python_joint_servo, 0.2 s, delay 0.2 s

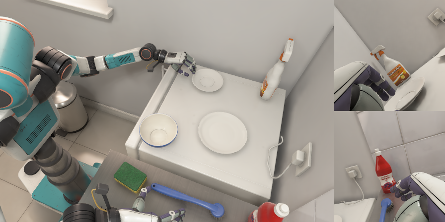R joints 51 38 -26 118 48 -64 79, 596 -79 1043, 25 81 -54, 97 -22 11, 93, tips 15 -10 122, 21 103 119, 4 105 123, -13 105 119, -28 101 98. L joints -16 38 44 109 72 -31 -24, 468 554 893, 70 7 -71, -70 -7 -71, 26, tips 15 -27 122, 21 -68 123, 4 -68 123, -12 -69 120, -27 -71 108. Torso joints 312. Camera 665 -247 1715, -21 54 -81, 93 37 1
right.servo_j([0.883, 0.657, -0.452, 2.061, 0.841, -1.117, 1.378])
right.gripper.move(0.093)
right.move_thumb(0.015, -0.010, 0.122)
right.move_index(0.021, 0.103, 0.119)
right.move_middle(0.004, 0.105, 0.123)
right.move_ring(-0.013, 0.105, 0.119)
right.move_little(-0.028, 0.101, 0.098)
left.servo_j([-0.277, 0.669, 0.762, 1.903, 1.265, -0.543, -0.428])
left.gripper.move(0.026)
left.move_thumb(0.015, -0.027, 0.122)
left.move_index(0.021, -0.068, 0.123)
left.move_middle(0.004, -0.068, 0.123)
left.move_ring(-0.012, -0.069, 0.120)
left.move_little(-0.027, -0.071, 0.108)
torso.move(0.312)

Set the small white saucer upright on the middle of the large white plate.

right.servo_j([0.884, 0.657, -0.452, 2.059, 0.841, -1.116, 1.377])
left.servo_j([-0.221, 0.681, 0.687, 1.836, 1.260, -0.504, -0.459])
left.move_thumb(0.016, -0.028, 0.122)
left.move_little(-0.027, -0.072, 0.108)
